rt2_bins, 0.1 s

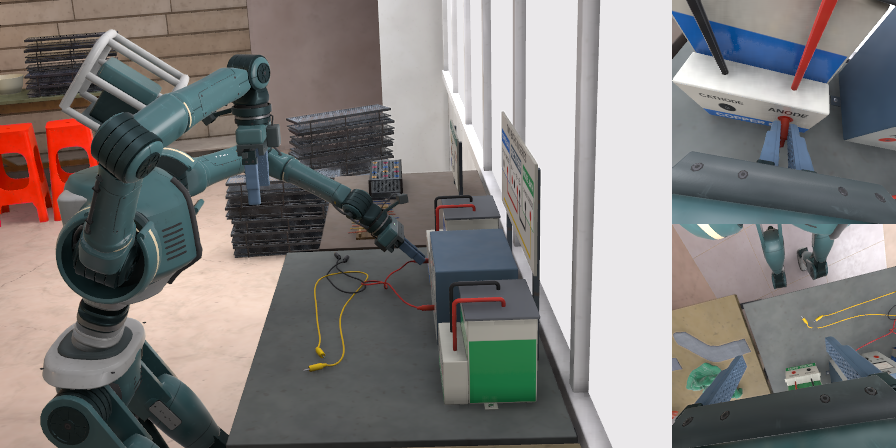R 321 -146 1215, 0 0 -100, 0 100 0, 110. L 616 413 859, 71 -1 -70, -1 -100 0, 11. Base. Camera 573 -1660 1638, -7 95 -31, 100 6 -6

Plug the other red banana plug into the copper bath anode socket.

0 128 128 128 128 128 128 0 128 128 128 128 129 128 254 128 128 128
